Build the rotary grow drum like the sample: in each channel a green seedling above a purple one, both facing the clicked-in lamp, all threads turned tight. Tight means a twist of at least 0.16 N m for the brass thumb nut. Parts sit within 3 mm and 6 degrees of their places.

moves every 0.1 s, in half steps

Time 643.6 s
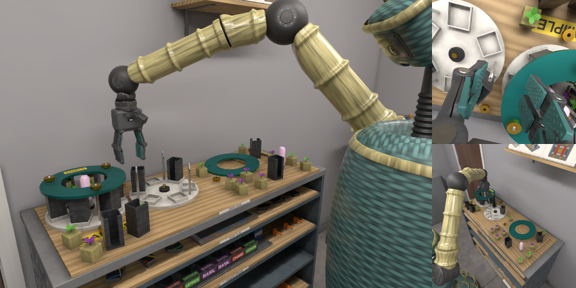C516 R435576478499600501418500442055e548480461

R499508408498430499500
R499508408500432500500e503500507
R499508408500432500500e500502507
R499510408498432499500e493506503
R497508407498432499500
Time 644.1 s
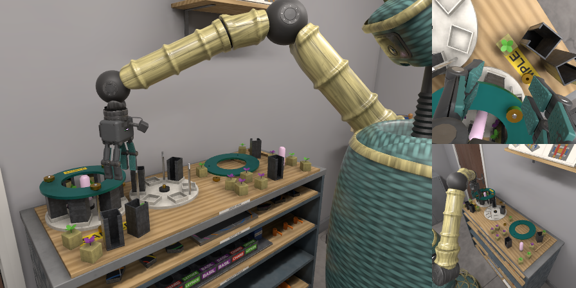C516 R435579450500600501477501403064e548480461

R498508410498432499500
R499510411498432499500
R498512413499436502500
R499518418499440502500
R499524428498446499500
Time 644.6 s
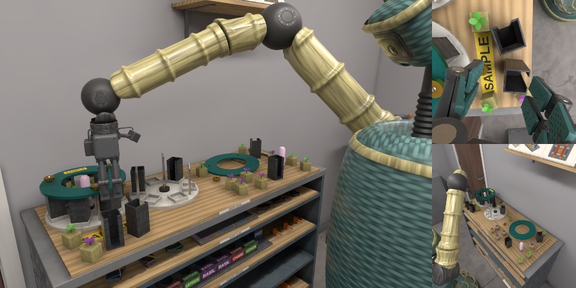C516 R434582427499600500537501407064e544483459

R499530453498464499500
R499532477500482500500
R501520491
hold
hold
hold
